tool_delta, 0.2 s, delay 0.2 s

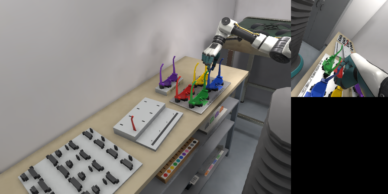R 315 544 1023, -14 97 -19, -69 -23 -69, 14, tips 15 26 124, 15 67 125, 6 43 74, -10 40 66, -22 39 59. Base. Camera 697, -5 56 82, 100 9 0

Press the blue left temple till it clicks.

R503499490500500500500t500500500i500500500m500500500r500500501l500500500 B500500500
